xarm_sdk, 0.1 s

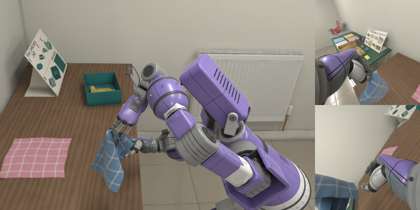R 533 -63 161, 67 74 0, 74 -67 0, 34, tips 15 22 124, 21 71 126, 4 71 125, -13 72 121. L 546 69 375, 40 -14 -90, -33 -94 0, 0, tips 17 -37 124, 22 -51 126, 8 -48 125, -13 -47 122. Base. Camera 520 969 1051, -10 -84 -54, -99 8 6
right.set_servo_cartesian([532.8, -63.3, 161.1, -42.4, -89.8, -89.5])
right.set_gripper_position(298)
right.move_thumb(15.1, 22.5, 124.2)
right.move_index(20.9, 70.8, 125.7)
right.move_middle(4.1, 71.4, 125.1)
right.move_ring(-12.6, 71.8, 121.4)
left.set_servo_cartesian([545.8, 69.3, 374.7, 179.9, -25.2, -19.2])
left.set_gripper_position(0)
left.move_thumb(17.3, -36.8, 124.0)
left.move_index(22.3, -50.8, 125.8)
left.move_middle(7.8, -47.7, 124.7)
left.move_ring(-12.5, -46.6, 121.8)
base.move(0.0, 0.0, 0.0)

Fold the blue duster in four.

right.set_servo_cartesian([521.6, -50.6, 157.6, 9.3, -87.9, -145.6])
right.set_gripper_position(284)
right.move_thumb(15.0, 23.2, 124.3)
right.move_index(20.9, 69.9, 125.7)
right.move_middle(4.1, 70.4, 125.1)
right.move_ring(-12.6, 70.1, 121.4)
left.set_servo_cartesian([545.6, 69.7, 374.7, 179.9, -25.2, -19.2])
left.move_thumb(19.5, -67.6, 108.9)
left.move_index(18.6, -28.9, 115.1)
left.move_middle(4.4, -39.9, 119.9)
base.move(0.0, -0.2, 0.0)
